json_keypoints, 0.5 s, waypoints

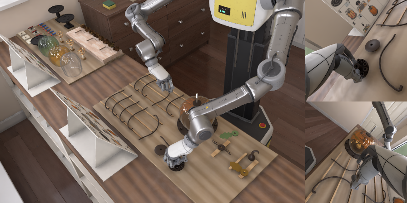R 520 -143 885, 0 2 -100, 21 98 2, 28, tips 15 20 122, 17 81 123, 7 47 80, -11 44 71. L 809 133 808, 1 1 -100, -77 64 0, 9, tips 17 -33 122, 18 -68 124, 7 -47 79, -11 -43 71. Base. Camera 1386 620 1903, -51 -51 -69, -63 77 -10
{"right": {"points": [520.3, -146.0, 1004.8, 515.0, -166.6, 884.3, 525.1, -119.5, 885.4], "thumb": [14.6, 19.7, 122.1], "index": [17.0, 81.0, 123.4], "middle": [6.8, 47.0, 80.1], "ring": [-11.1, 43.6, 71.2]}, "left": {"points": [807.1, 131.6, 928.4, 797.7, 141.9, 808.3, 819.7, 123.6, 808.4], "thumb": [16.8, -32.9, 122.1], "index": [18.0, -68.5, 123.7], "middle": [7.2, -47.1, 79.5], "ring": [-10.7, -43.5, 70.5]}, "base": [0.0, 0.0, 0.000]}

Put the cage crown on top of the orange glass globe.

{"right": {"points": [520.2, -145.8, 1004.9, 514.9, -166.7, 884.4, 525.1, -119.3, 885.5], "thumb": [14.5, 19.3, 122.1], "index": [17.0, 80.5, 123.4], "middle": [6.8, 47.0, 79.9], "ring": [-11.1, 43.8, 70.6]}, "left": {"points": [803.2, 130.7, 953.9, 797.1, 138.6, 833.9, 812.2, 125.5, 833.9], "thumb": [17.8, -45.9, 118.1], "index": [21.0, -53.8, 117.8], "middle": [7.2, -47.2, 72.8], "ring": [-10.7, -43.5, 64.6]}, "base": [-0.2, -0.2, 0.000]}
